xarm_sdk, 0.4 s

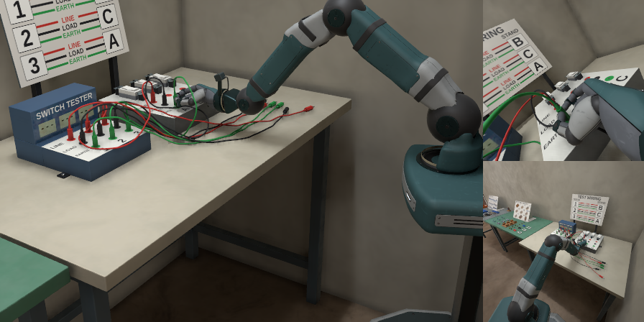R 762 -282 75, 95 22 -22, 23 -97 1, 1, tips 19 36 106, 18 58 108, 6 45 63. Base. Camera 374 1338 667, 11 -90 -43, -99 -12 -1
arm.set_servo_cartesian([762.4, -282.2, 75.3, 177.8, -77.1, 15.3])
arm.set_gripper_position(7)
arm.move_thumb(19.0, 35.9, 106.2)
arm.move_index(18.2, 57.9, 108.3)
arm.move_middle(6.5, 45.4, 63.0)
base.move(0.0, 0.0, 0.0)

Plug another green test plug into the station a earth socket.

arm.set_servo_cartesian([759.5, -282.2, 55.9, 180.1, -66.1, 14.9])
arm.set_gripper_position(0)
arm.move_thumb(20.1, 54.9, 93.2)
arm.move_index(22.2, 40.9, 96.2)
arm.move_middle(6.5, 45.4, 62.9)
